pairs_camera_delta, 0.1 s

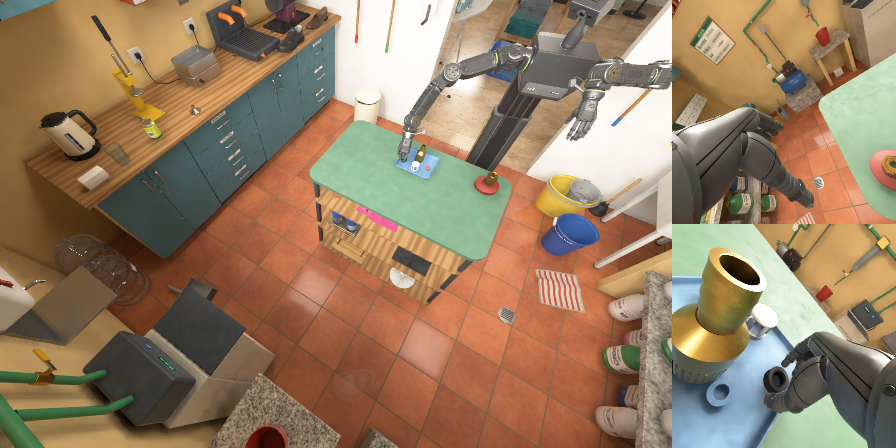R 389 -376 1594, 0 52 86, -30 82 -49, 27, tips 13 12 104, 12 67 106, 5 37 63, -8 34 55, -18 33 50. L 928 -377 1117, 0 52 85, 30 -81 50, 81, tips 13 10 103, 18 -89 104, 3 -90 105, -11 -90 102, -24 -88 86. Base. Camera 2045, 0 -52 -85

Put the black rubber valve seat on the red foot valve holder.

R: position x=+0 y=+0 z=+0 grip=-6 thumb thumb_x=+0 thumb_y=+6 thumb_z=+0 index index_x=+0 index_y=-5 index_z=+0 middle middle_x=+0 middle_y=+0 middle_z=+0 ring ring_x=+0 ring_y=+0 ring_z=+1 little little_x=+0 little_y=+0 little_z=+1 | L: position x=+0 y=+0 z=+0
